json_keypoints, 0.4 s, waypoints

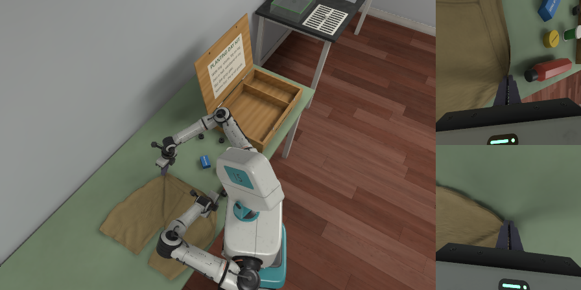R 527 -365 23, 22 10 -97, -41 -89 -18, 3. L 217 -208 24, -17 -44 -88, -40 -79 47, 3. Base. Camera 118 539 1621, 7 -58 -81, -99 -12 0
{"right": {"points": [501.0, -376.5, 139.9, 532.3, -354.5, 25.6, 522.7, -375.4, 21.3]}, "left": {"points": [236.9, -155.4, 130.2, 212.0, -217.1, 29.7, 221.4, -198.7, 18.8]}, "base": [0.0, 0.0, 0.000]}

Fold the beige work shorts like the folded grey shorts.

{"right": {"points": [501.5, -376.4, 139.9, 532.0, -356.2, 25.2, 523.7, -374.1, 21.6]}, "left": {"points": [237.6, -155.9, 130.3, 206.7, -227.9, 36.1, 226.8, -188.2, 12.5]}, "base": [0.0, -0.1, 0.000]}
